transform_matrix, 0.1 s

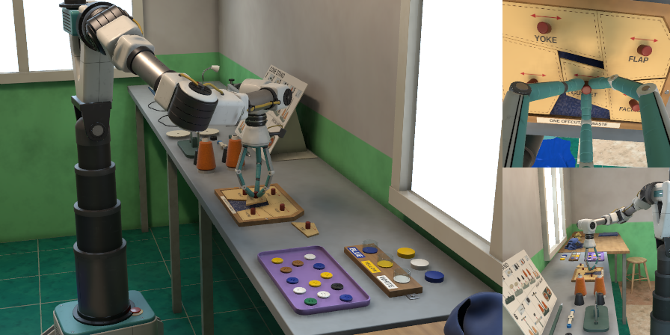R 394 -318 43, 0 0 -100, -55 -84 0, 8, tips 0 -9 198, 9 5 199, -10 6 199. Base. Camera -458 -2201 758, 39 87 -30, 91 -41 0
matrix: 0.838 -0.545 0.003 0.394 -0.545 -0.838 0.000 -0.318 0.003 -0.001 -1.000 0.043; gripper: 0.008; thumb: 0.000 -0.009 0.198; index: 0.009 0.005 0.199; middle: -0.010 0.006 0.199
base: 0.000 0.000 0.000

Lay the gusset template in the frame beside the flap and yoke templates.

matrix: 0.842 -0.539 0.005 0.394 -0.539 -0.842 0.000 -0.317 0.005 -0.003 -1.000 0.041; gripper: 0.017; thumb: 0.000 0.009 0.191; index: -0.016 -0.009 0.187; middle: 0.015 -0.009 0.187
